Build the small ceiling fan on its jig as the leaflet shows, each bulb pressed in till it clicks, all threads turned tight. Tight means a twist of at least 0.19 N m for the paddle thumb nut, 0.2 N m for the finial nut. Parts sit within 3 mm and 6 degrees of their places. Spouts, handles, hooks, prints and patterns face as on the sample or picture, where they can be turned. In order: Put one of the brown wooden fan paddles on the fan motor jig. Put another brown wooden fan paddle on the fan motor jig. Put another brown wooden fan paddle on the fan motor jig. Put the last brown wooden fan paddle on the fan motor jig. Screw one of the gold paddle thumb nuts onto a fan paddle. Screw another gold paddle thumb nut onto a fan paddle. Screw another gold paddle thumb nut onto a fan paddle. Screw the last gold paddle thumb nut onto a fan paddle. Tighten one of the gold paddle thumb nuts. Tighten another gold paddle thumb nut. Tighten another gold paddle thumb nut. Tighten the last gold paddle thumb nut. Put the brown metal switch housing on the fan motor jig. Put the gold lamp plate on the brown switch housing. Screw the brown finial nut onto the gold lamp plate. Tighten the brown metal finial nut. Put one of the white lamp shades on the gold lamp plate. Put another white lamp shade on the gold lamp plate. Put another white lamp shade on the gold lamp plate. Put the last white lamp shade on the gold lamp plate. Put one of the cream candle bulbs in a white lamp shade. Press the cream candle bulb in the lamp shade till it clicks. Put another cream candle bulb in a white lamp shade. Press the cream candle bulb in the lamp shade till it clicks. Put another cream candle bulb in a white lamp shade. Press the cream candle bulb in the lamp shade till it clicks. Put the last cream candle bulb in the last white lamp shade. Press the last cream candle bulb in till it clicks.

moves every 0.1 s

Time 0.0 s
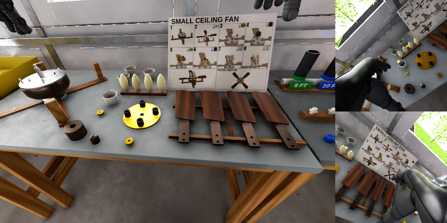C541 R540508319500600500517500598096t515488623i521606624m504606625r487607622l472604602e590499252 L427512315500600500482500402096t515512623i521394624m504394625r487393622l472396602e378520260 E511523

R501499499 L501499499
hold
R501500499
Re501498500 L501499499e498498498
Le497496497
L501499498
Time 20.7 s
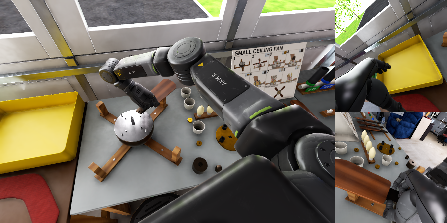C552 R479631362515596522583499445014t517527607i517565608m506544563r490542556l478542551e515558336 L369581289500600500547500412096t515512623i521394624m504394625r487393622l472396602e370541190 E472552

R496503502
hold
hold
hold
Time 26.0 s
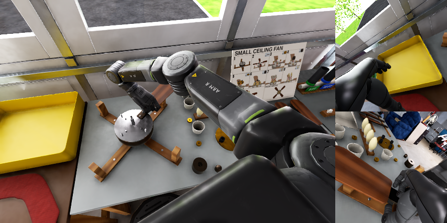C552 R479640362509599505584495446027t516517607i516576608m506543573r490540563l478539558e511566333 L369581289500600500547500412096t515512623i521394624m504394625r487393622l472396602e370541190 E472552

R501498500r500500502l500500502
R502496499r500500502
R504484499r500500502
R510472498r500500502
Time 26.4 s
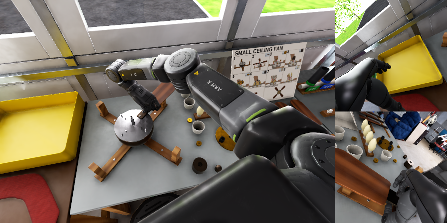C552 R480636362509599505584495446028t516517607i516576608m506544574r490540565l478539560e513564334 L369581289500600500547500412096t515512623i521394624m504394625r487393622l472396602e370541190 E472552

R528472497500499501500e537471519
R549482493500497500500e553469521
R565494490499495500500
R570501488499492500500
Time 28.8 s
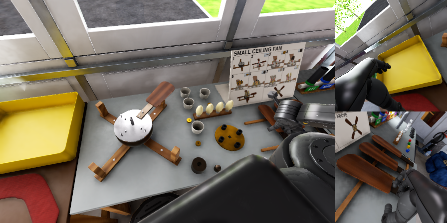C552 R630650339498600508598500520028t516517607i516576608m506544574r490540566l478539560e627550276 L369581290500600500547500412096t515512623i521394624m504394625r487393622l472396602e368541190 E472552

R540505495500497500500
R530504496e501498492
R516502498e501501493
hold
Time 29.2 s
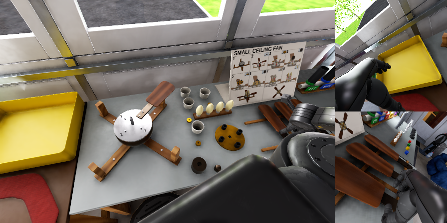C552 R641651337498600508598500521028t516517607i516576608m506544574r490540566l478539560e627548272 L369581290500600500547500412096t515512623i521394624m504394625r487393622l472396602e368541190 E472552

hold
hold
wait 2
R499499501
R498499502
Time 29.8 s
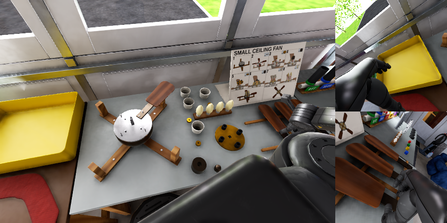C552 R641651337498600508598500521028t516517607i516576608m506544574r490540566l478539560e628548272 L369581290500600500547500412096t515512623i521394624m504394625r487393622l472396602e369541190 E472552

R497499502
hold
hold
hold
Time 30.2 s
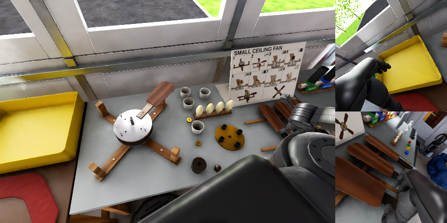C552 R641651338498600508598500521028t516517607i516576608m506544574r490540566l478539560e627548272 L369581290500600500547500412096t515512623i521394624m504394625r487393622l472396602e369541190 E472552

R499508500
R500516500e497501518
R500521501e496501523
R500519501e495501524
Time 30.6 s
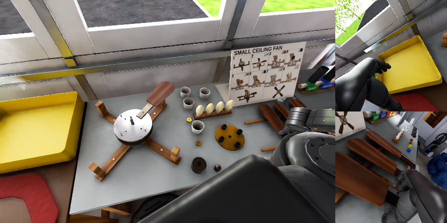C552 R641657338498600508598500521028t516517607i516576608m506544574r490540566l478539560e627549278 L369581290500600500547500412096t515512623i521394624m504394625r487393622l472396602e369541190 E472552

R499515500e495500521
R499511500e496501516
R499506500e497500510
hold
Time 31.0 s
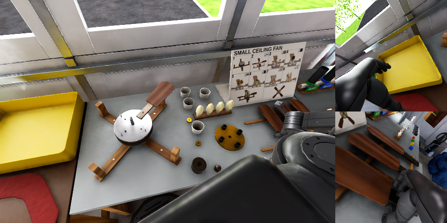C552 R641661337498600509598500521028t516517607i516576608m506544574r490540566l478539560e625549284 L369581289500600500547500412096t515512623i521394624m504394625r487393622l472396602e369541190 E472552

hold
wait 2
Rt501505500i501495500
hold
Ri501495500
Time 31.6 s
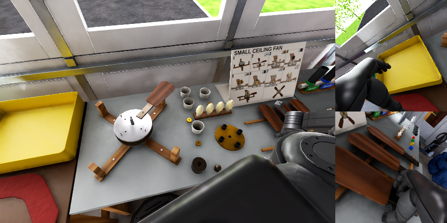C552 R641661337498600508598500521022t517521607i517572608m506544574r490540566l478539560e625549285 L369581290500600500547500412096t515512623i521394624m504394625r487393622l472396602e369541190 E472552

Rt500502500i500495500
Ri500495500
Rt500499500i501495500
Rt500496500i501495500
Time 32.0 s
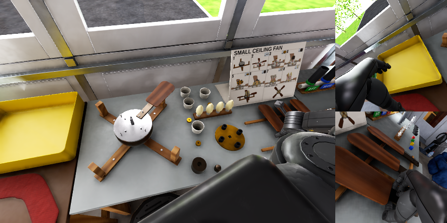C552 R641661337498600508598500521018t517523607i517567608m506544574r490540566l478539560e625549285 L369581290500600500547500412096t515512623i521394624m504394625r487393622l472396602e369541190 E472552

Ri501495500
Ri500495500
Ri500495500
Rt500502500i500498499
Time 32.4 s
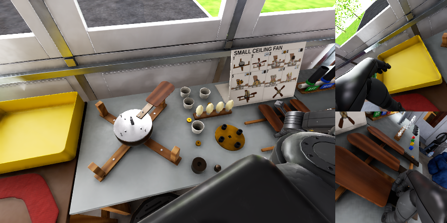C552 R641661337498600508598500521019t517519607i518562608m506544574r490540566l478539560e625549285 L369581290500600500547500412096t515512623i521394624m504394625r487393622l472396602e369541190 E472552

R499499500t500508498i501495496m500500498r500500498l501501498
Rt500513497i502491494m500500497r500500497
Rt500512496i502489494m500500497l501500497
R499492500t501511496i503485493m500500497r500500497l500500497
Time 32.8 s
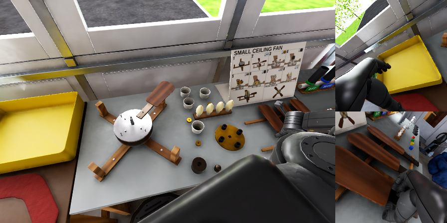C552 R641661337498600508598500521014t517524607i518563608m506544571r491540564l479540557e625549285 L369581290500600500547500412096t515512623i521394624m504394625r487393622l472396602e369541190 E472552

R498479500m500500497r500500497
R487469499500503500500i502485493m500500497l500500498
R467465497500506500500m500500497r499500497l501501498
R448469495500513500500e501500494
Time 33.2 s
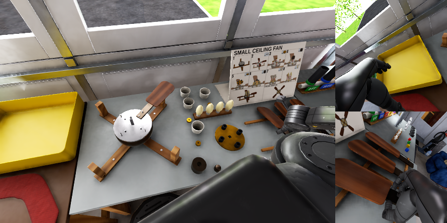C552 R636652337498600508598500517014t518525607i517564609m506544568r490540560l479540555e626545278 L369581290500600500547500412096t515512623i521394624m504394625r487393622l472396602e368541190 E472552

R438475495500521500500m500500497r500501497l500501498e498509510
R435482495500527500500
R434486495500530500500t498509495m500500497r500501498l500500498
R436489495500531500500
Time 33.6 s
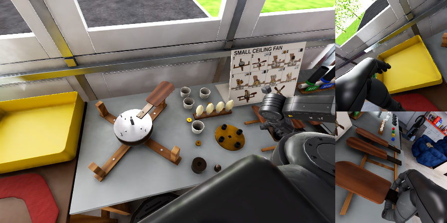C552 R612644334501600509599500485014t518525608i517564609m506544565r490541558l479541552e625549286 L369581290500600500547500412096t515512623i521394624m504394625r487393622l472396602e369541190 E472552

R435490495500532500500
R435490495500532500500m500501499r500501499l500501499
R435489495500532500500
R435489495500532500500
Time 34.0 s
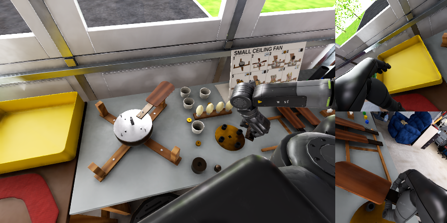C552 R588640332505600507584500446014t518525608i517564609m506544563r490542557l478541551e616554304 L369581289500600500547500412096t515512623i521394624m504394625r487393622l472396602e369541190 E472552

R435489494501532499500
R435490494502531498500e468504540
R435490494503532497500e463503539
R435489495503532496500
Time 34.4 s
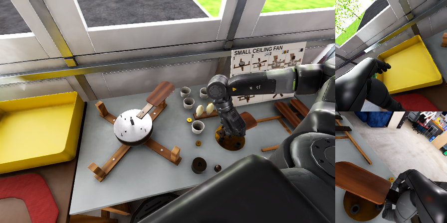C552 R563636329510599507555500417014t518525608i517564609m506545563r490542557l478542551e604556319 L369581289500600500547500412096t515512623i521394624m504394625r487393622l472396602e369541190 E472552

R435489495502532496500
R435490494501532497500
R435490494501533497500
R435490494501533496500
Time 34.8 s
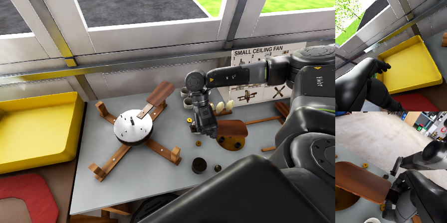C552 R539632326517598503516500401014t518525608i517564609m506545563r490542557l478542551e591558330 L369581289500600500547500412096t515512623i521394624m504394625r487393622l472396602e369541190 E472552

R435489495500532496500e464501520
R435490495500532496500
R436490495500532496500
R436491495499531496500
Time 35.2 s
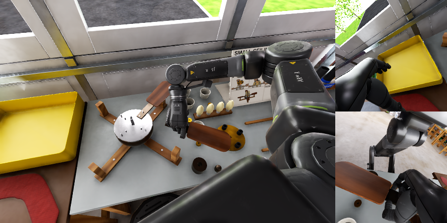C552 R514628324523597494474500403014t518525608i517564609m506545563r490542557l478542551e577559337 L369581289500600500547500412096t515512623i521394624m504394625r487393622l472396602e369541190 E472552

R435491495498528497500
R439495495499523498500
R447502495500514499500
R464511497500507499500
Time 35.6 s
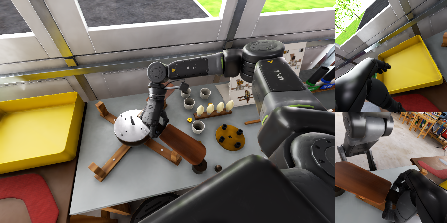C552 R491626322523596486447500415014t518525608i517564609m506545563r490542557l478542551e563561341 L369581289500600500547500412096t515512623i521394624m504394625r487393622l472396602e369541190 E472552

R482518499
R496517500t497509495r499501499
R501510500
hold
